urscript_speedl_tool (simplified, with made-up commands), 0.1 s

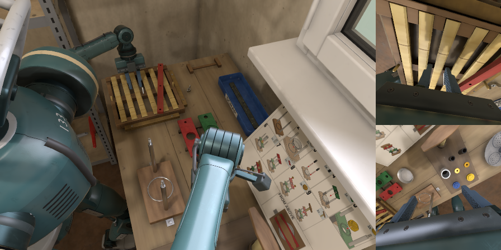R 57 573 226, 0 100 0, -2 0 -100, 110. L -209 796 806, 11 95 -30, 95 -1 33, 31. Base. Camera 845, 1 80 60, 100 -1 0

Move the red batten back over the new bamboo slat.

right: speedl(in_tool([0.000, 0.000, 0.000, 0.00, 0.00, 0.00]), a=5)
right: rq_move(0)
left: speedl(in_tool([-0.057, 0.034, -0.088, 0.02, 0.17, 0.07]), a=5)
left: rq_move(184)
set_base([0.000, 0.000, 0.00])
